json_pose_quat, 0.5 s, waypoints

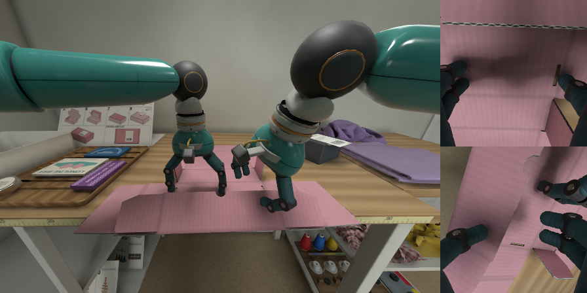R 450 -67 50, 32 20 -92, 79 47 38, 56, tips 0 -36 133, 12 36 137, -12 37 137. L 499 58 18, 1 0 -100, -1 100 0, 107, tips 0 63 146, 12 -61 147, -12 -62 147. Base. Head 0 22. Camera 197 0 243, 93 0 -37, 0 -100 0
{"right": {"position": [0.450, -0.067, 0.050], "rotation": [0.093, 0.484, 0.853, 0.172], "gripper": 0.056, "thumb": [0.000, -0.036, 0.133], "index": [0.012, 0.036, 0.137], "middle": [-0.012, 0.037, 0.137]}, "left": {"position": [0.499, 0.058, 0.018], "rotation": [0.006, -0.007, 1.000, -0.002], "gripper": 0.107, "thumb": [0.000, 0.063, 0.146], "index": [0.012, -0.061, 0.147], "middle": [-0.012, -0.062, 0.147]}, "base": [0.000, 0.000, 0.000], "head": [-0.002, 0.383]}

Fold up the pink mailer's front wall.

{"right": {"position": [0.397, -0.089, 0.068], "rotation": [0.079, 0.298, 0.917, 0.255], "gripper": 0.053, "thumb": [0.000, -0.034, 0.137]}, "left": {"position": [0.498, 0.058, 0.006], "rotation": [0.001, -0.001, 1.000, 0.000], "gripper": 0.092, "thumb": [0.000, 0.058, 0.147], "middle": [-0.012, -0.061, 0.147]}, "head": [0.000, 0.382]}
